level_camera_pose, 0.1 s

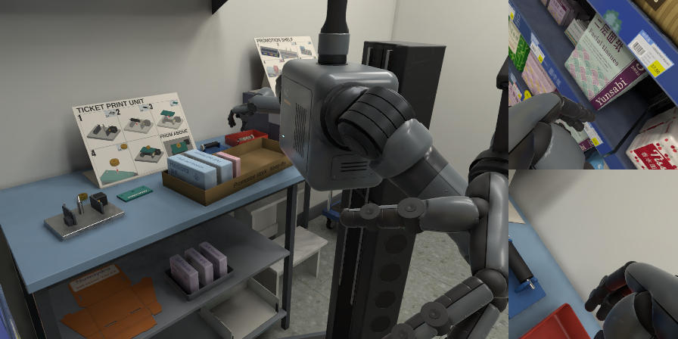R -75 448 1578, -12 93 34, -82 -28 49, 36, tips 17 21 124, 26 73 125, 6 72 124, -13 41 66. L 99 193 232, -91 40 11, -7 -41 91, 96, tips 17 13 122, 29 -106 123, 6 -107 125, -18 -107 121. Camera 542, 0 39 92, 100 0 0
R481612645488593534418472549036t500500500i500500500m500500500r500500500 L525548308409540511493459591096t500500500i500500500m500500500r500500500

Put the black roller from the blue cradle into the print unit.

R474611637492592539405482523036m500500501
